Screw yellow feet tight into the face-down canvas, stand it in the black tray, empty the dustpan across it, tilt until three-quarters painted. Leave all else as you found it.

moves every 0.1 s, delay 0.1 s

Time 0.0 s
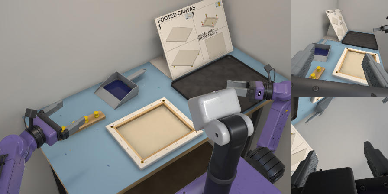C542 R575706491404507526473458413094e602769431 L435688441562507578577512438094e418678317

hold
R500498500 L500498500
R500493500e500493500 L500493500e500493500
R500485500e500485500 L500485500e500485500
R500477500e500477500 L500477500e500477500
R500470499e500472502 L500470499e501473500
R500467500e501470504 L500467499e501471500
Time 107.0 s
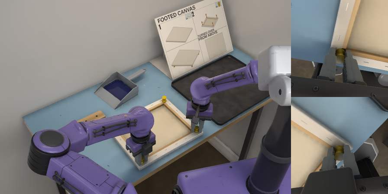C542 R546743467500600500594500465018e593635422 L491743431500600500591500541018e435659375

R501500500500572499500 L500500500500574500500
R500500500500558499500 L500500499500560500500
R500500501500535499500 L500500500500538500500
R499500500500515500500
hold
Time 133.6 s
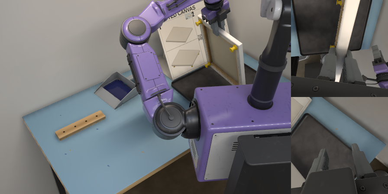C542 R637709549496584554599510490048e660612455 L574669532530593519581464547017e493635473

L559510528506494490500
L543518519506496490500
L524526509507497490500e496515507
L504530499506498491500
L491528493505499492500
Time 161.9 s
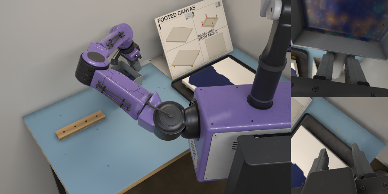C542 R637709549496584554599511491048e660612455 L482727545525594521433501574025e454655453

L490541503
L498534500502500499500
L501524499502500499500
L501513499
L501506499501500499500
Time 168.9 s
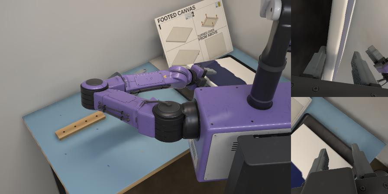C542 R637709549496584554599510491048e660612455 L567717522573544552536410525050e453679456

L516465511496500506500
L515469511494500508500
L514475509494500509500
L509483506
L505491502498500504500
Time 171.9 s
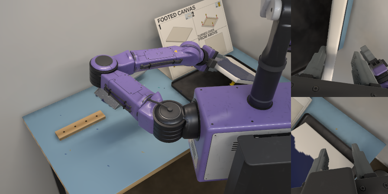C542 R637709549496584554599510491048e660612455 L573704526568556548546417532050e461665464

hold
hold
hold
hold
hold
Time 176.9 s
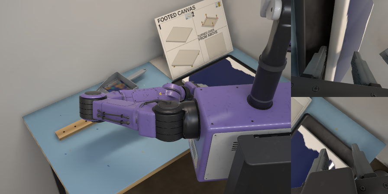C542 R637709549496584554599511491048e660612455 L559738516574544552536410524050e450688447

L475483481499500500500
L478479481498500502500
L485469480495500506500
L492459478492500511500e492462488
L497452475490500514500
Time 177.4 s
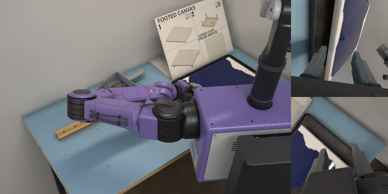C542 R637709549496584554599510491048e660612455 L550727509571549550541413528050e444676438

L499452473489500516500
L499459475490501514500
L499468480492501511500
L499481488495501507500
hold
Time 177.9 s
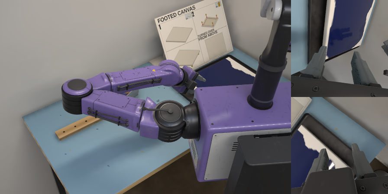C542 R637709549496584554599511490048e660612455 L550711500561567543555426538050e443666436

hold
hold
hold
hold
hold
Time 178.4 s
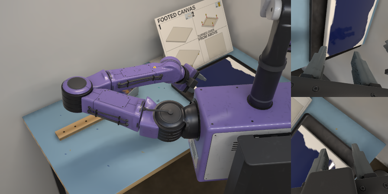C542 R637709549496584554599510491048e660612455 L550711499560568542556427538050e443665436

hold
hold
hold
hold
hold
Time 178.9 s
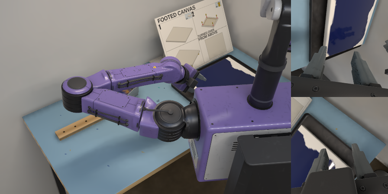C542 R637709549496584554599511491048e660612455 L550711499560568542556427538050e443665436

hold
hold
hold
hold
hold
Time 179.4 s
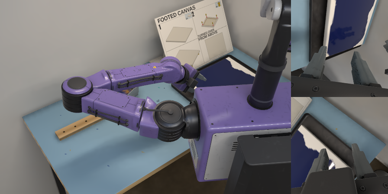C542 R637709549496584554599511491048e660612455 L550711499560568542556427538050e443665436

done
